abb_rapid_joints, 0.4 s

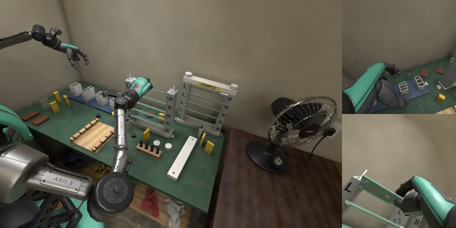R joints 53 53 -54 115 -14 -37 80, 623 -121 313, 78 25 -58, 57 12 82, 0, tips 15 40 125, 24 54 126, 6 55 125, -10 42 56, -22 42 51. L joints 48 79 -26 117 73 -67 63, 518 300 318, 15 -42 -89, -94 -34 0, 65, tips 15 -6 124, 24 -86 125, 6 -87 125, -10 -41 66, -22 -39 59. Torso joints 253. Base. Camera 121 -642 721, 65 45 -62, 63 -77 10
T_ROB_R: MoveAbsJ [53.4,53.0,-54.4,115.4,-13.6,-37.3,80.2], vmax, fine, tool0;
T_ROB_R: g_MoveTo 0.0;
T_ROB_R: Set_thumb [14.7,39.9,124.6];
T_ROB_R: Set_index [23.6,54.3,125.6];
T_ROB_R: Set_middle [5.7,55.3,125.1];
T_ROB_R: Set_ring [-9.9,42.2,56.1];
T_ROB_R: Set_little [-21.9,41.6,51.0];
T_ROB_L: MoveAbsJ [47.9,79.2,-25.9,117.1,73.1,-66.5,62.8], vmax, fine, tool0;
T_ROB_L: g_MoveTo 65.4;
T_ROB_L: Set_thumb [15.0,-6.3,124.2];
T_ROB_L: Set_index [23.8,-86.4,125.2];
T_ROB_L: Set_middle [6.0,-87.0,124.8];
T_ROB_L: Set_ring [-9.7,-40.5,66.1];
T_ROB_L: Set_little [-21.5,-39.3,59.2];
Set_torso [252.9];
Set_base [0.0,0.0,0.0];

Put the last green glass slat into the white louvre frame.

T_ROB_R: MoveAbsJ [52.8,50.6,-54.5,112.1,-15.6,-35.7,80.5], vmax, fine, tool0;
T_ROB_R: Set_thumb [17.2,57.8,117.6];
T_ROB_R: Set_index [21.5,44.6,121.9];
T_ROB_R: Set_middle [5.7,47.9,121.7];
T_ROB_R: Set_ring [-10.4,41.7,56.8];
T_ROB_R: Set_little [-21.5,41.7,50.9];
T_ROB_L: MoveAbsJ [47.9,79.3,-25.9,117.2,73.1,-66.5,62.8], vmax, fine, tool0;
T_ROB_L: g_MoveTo 65.7;
T_ROB_L: Set_thumb [15.1,-6.0,124.2];
T_ROB_L: Set_index [23.7,-87.2,125.2];
T_ROB_L: Set_middle [6.0,-87.8,124.8];
T_ROB_L: Set_ring [-9.7,-40.5,66.3];
T_ROB_L: Set_little [-20.8,-39.4,59.4];
